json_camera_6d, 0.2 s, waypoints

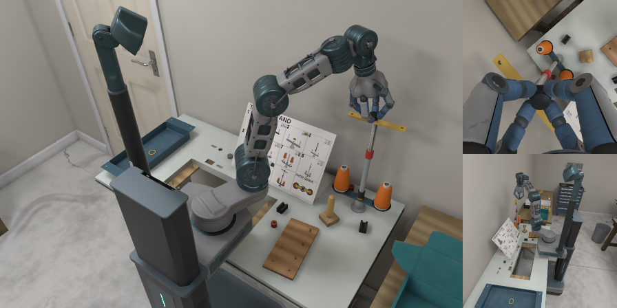R 443 -125 1232, 35 72 60, -80 -11 59, 21, tips 0 -19 156, 20 0 157, 0 20 157, -20 0 157. Base. Camera 1206, -7 -76 -65
{"arm": {"position": [0.443, -0.125, 1.232], "rotation": [-0.489, 0.688, -0.537, -0.799, -0.106, 0.592], "gripper": 0.021, "thumb": [0.000, -0.019, 0.156], "index": [0.020, 0.000, 0.157], "middle": [0.000, 0.020, 0.157], "ring": [-0.020, 0.000, 0.157]}, "base": [0.000, 0.000, 0.000]}

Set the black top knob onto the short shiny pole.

{"arm": {"position": [0.456, -0.137, 1.243], "rotation": [-0.213, 0.697, -0.685, -0.930, 0.071, 0.362], "gripper": 0.006, "thumb": [0.000, 0.007, 0.139], "index": [-0.022, 0.000, 0.124], "middle": [0.000, -0.021, 0.123], "ring": [0.022, 0.000, 0.124]}, "base": [0.000, 0.000, 0.000]}
